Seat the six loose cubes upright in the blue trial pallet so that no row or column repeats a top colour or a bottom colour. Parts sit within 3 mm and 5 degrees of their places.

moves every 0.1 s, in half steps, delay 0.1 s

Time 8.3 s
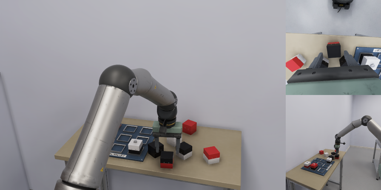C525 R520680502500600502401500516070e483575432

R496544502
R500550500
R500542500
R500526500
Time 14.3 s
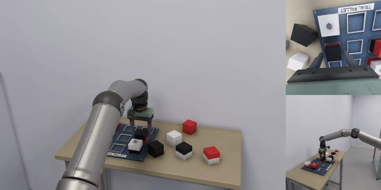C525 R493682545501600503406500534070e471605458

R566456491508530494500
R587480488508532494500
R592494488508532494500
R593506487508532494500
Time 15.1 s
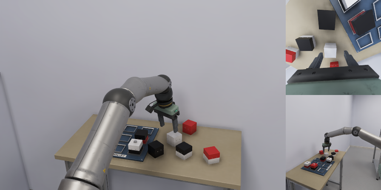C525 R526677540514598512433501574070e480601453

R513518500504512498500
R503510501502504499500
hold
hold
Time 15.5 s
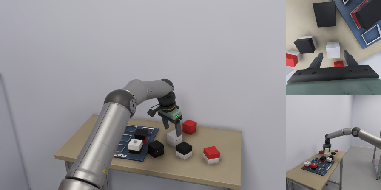C525 R529680540516598512439500579070e481602454

R503514501
R506530504
R507544506
R507548506
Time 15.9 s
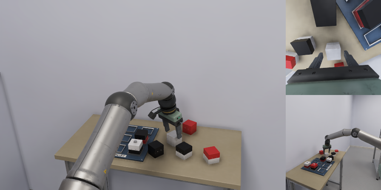C525 R530685541516598512439500579070e481604455

R507538506
R504526505
R501514502
hold
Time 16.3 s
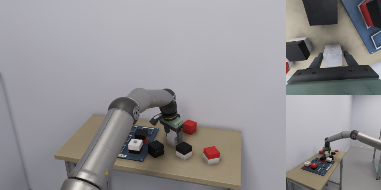C525 R531692542516598512439500579070e483610457

R500502500
R500500500500500500468
hold
hold
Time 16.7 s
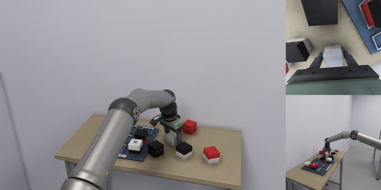C525 R531693542516598512439500579069e483610457

hold
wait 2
R500484500
R498466501
R486440502
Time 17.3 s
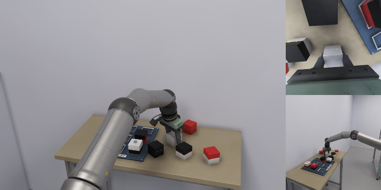C525 R531692542516598512439500579050e483610456

R467424505499498498500
R443424509499492498500
R420442513500486500500
R406466516500480500500
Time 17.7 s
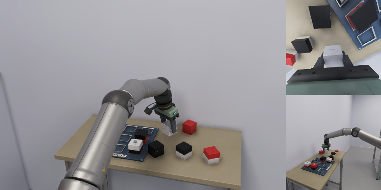C525 R524677543516598513437501577050e478602454

R398482517500476500500
R396494518498474501500
R397498516498474501500
R395500516501472502500
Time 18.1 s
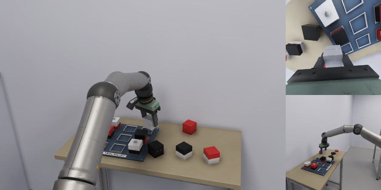C525 R502672547514598515424501565050e468595453

R396502518501472502500
R406518516500474500500
R420538513500474500500
R452552507500474500500
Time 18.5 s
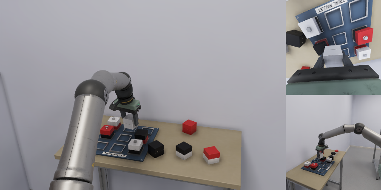C525 R479674550510598518412500548050e459593454

R481556502501474502500
R496542502501482502500
R500526500500490500500
hold
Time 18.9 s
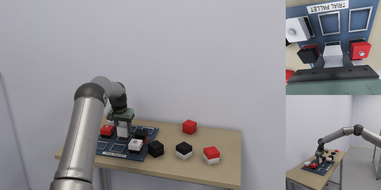C525 R473685551506598519405500532050e459597456

hold
R500498500
hold
R500500500
R500502500
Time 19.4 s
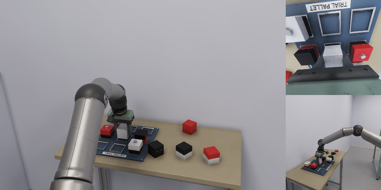C525 R472687551506598519405500530050e459597456

R500508500
R500512500
R502514499
R500514500
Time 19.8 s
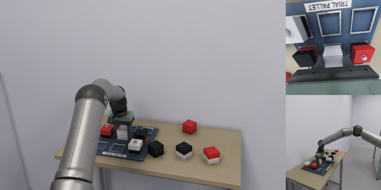C525 R473689551506598519405500530050e459598456

R500510500
R500506500
hold
hold
hold
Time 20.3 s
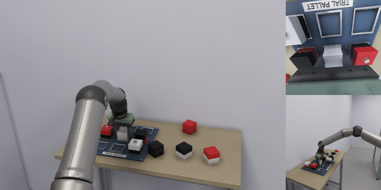C525 R473691551506598519405500530050e459599457

R500502500500498500520
hold
hold
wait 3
R500486500
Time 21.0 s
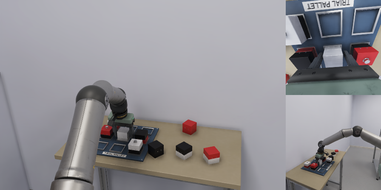C525 R473691551506598519404500529070e459599457

R500468500500502500500
R502444499504508498500
R508430494505514496500
R528440471506522495500
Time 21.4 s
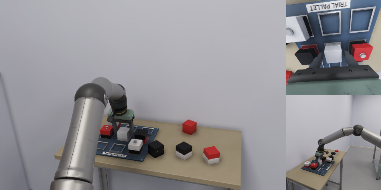C525 R473684551507598520405500532070e458595455

R549464450508526494500
R563482437508528494500
R566494433508528494500
R568500433508528494500
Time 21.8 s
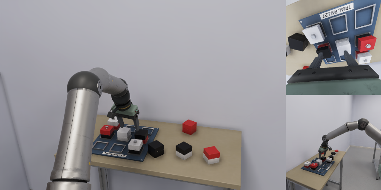C525 R482675542515596524413502549070e457583446

R565500432508528494500
R564500434508528494500
R560502439508528494500
R548516451508528494500
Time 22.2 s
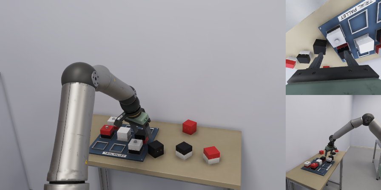C525 R497675527525593526426501567070e456574438

R533528467506528493500
R517528485504520494500
R505520496503510496500
R502510499502504499500
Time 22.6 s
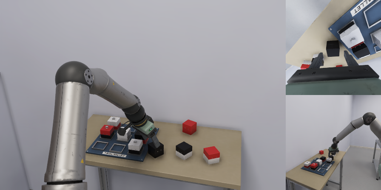C525 R505679519533591525439501579070e452574438

R500504500
hold
hold
R504514505
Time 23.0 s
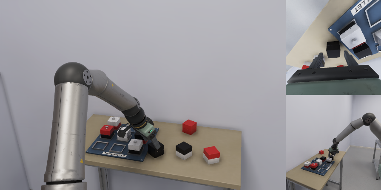C525 R505681519535590525441500581070e452574439

R511528510
R515540513
R517544512
R514536511
